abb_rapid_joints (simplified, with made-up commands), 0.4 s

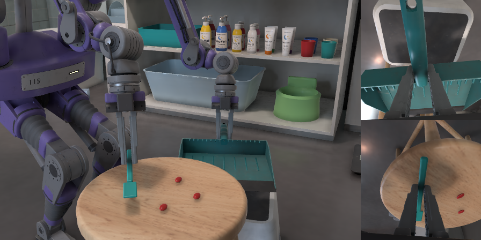R joints -4 37 136 -17 65 54, 507 -197 539, 24 -24 -94, 71 71 0, 10. L joints 12 56 147 20 73 -76, 481 234 414, 16 -26 -95, 85 52 0, 23. Torso joints 117. Camera 1020 -681 892, -57 74 -36, 79 61 -2
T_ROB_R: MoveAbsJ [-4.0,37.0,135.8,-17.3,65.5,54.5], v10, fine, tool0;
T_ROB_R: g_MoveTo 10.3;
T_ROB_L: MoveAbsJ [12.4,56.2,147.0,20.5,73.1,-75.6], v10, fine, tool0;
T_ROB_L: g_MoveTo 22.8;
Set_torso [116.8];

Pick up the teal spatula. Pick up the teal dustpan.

T_ROB_R: MoveAbsJ [1.4,36.1,136.9,-9.8,60.3,30.3], v80, fine, tool0;
T_ROB_R: g_MoveTo 0.4;
T_ROB_L: MoveAbsJ [10.6,50.1,140.0,22.5,76.1,-87.7], v200, fine, tool0;
T_ROB_L: g_MoveTo 0.3;
